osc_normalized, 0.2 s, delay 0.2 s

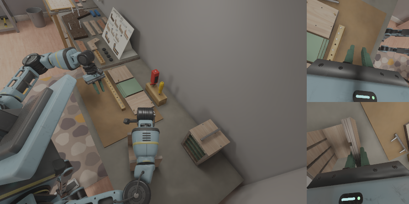R 582 -181 138, 0 1 -100, 51 86 1, 15. L 544 188 184, 0 -45 -89, -100 -1 0, 22. Base. Camera 316 -453 944, 46 40 -79, 76 -65 11

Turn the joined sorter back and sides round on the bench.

[0.028, -0.064, 0.002, -0.005, 0.010, -0.372, 1.00, 0.000, 0.000, 0.000, 0.000, 0.000, 0.000, 0.59, 0.000, 0.000, 0.000]
